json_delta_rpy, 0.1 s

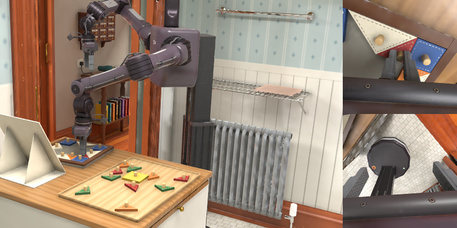R 423 -161 338, -4 4 -100, 10 -99 -4, 110. L 484 249 36, 0 0 -100, 32 95 0, 11. Base. Camera 631 2052 682, -27 -93 -25, -96 27 5

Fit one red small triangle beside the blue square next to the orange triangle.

{"left": {"grip": 0.22}}
